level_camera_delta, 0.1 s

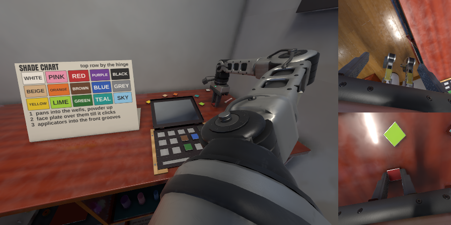R 275 334 588, 0 100 0, -19 0 98, 27. L -422 98 -16, 0 100 0, 50 0 87, 110. Base. Head -60 34. Camera 351, 0 57 82, 100 0 0

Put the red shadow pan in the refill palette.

R500500500500501500473 L500500500 B500500500 E501500
